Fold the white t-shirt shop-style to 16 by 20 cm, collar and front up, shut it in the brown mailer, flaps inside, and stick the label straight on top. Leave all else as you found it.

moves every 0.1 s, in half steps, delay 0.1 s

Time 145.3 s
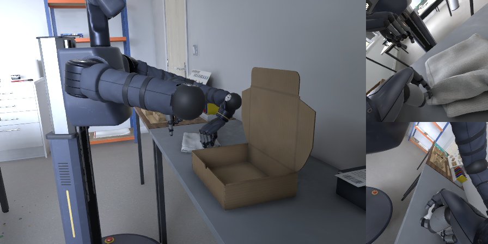C515 R485581531500600500489500599011t515528624i515565625m506543575r490541566l479539560e503532428 L524603536500600500596500528000t516460623i517446624m507455563r489457556l478458551e505547602

L502482501
L503480502
L506482502
L508484503498500499500
L511484502
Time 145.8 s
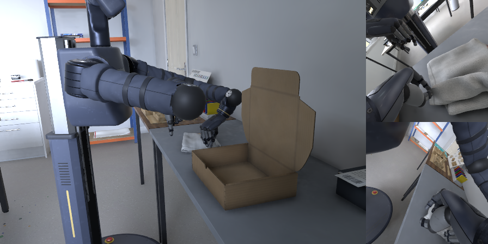C515 R485581531500600500489500599011t515528624i515565625m506543575r490541566l479539560e503532428 L525598536500600500596500528000t516459623i517446624m507455563r489457556l478458551e506545603

L512484503
L512486503
L510488504
L506492502
L504496500
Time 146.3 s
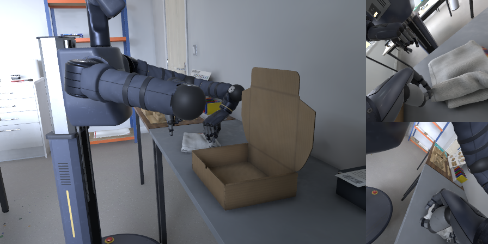C515 R485581531500600500489500599011t515528624i515565625m506543575r490541566l479539560e503532428 L528594537500600500596500528000t516459623i517446624m507455563r489457556l478458551e506543602

hold
hold
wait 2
L503498502
L508496503
L512494503
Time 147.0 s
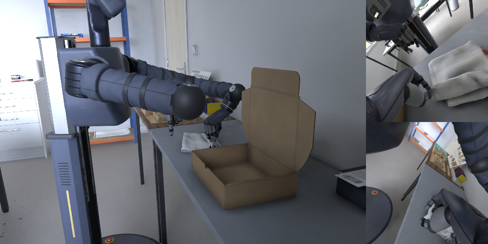C515 R485581531500600500489500599011t515528624i515565625m506543575r490541566l479539560e503532428 L529594537500600500596500528000t516459623i517446624m507455563r489457556l478458551e507543602

L516492505
L517492506502498501500
L517492506
L517494506
L517496506
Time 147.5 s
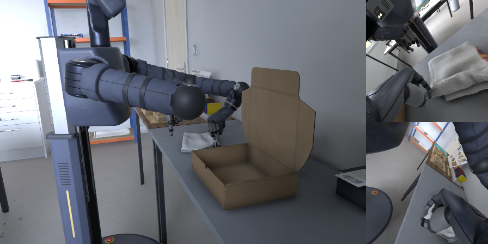C515 R485581531500600500489500599011t515528624i515565625m506543575r490541566l479539560e503532428 L534592539499600500596500529000t516459623i517446624m507455563r489457556l478458551e508541600

L517500506
L516504505
L517506506
L517508506
L517508506
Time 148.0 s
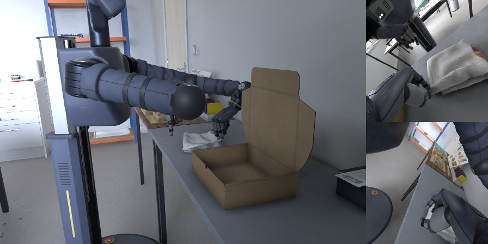C515 R485581531500600500489500599011t515528624i515565625m506543575r490541566l479539560e503532428 L538592541499600500596500529000t516459623i517446624m507455563r489457556l478458551e509541598

L516508505
L516510505
L516512505
L514514504
L512514503
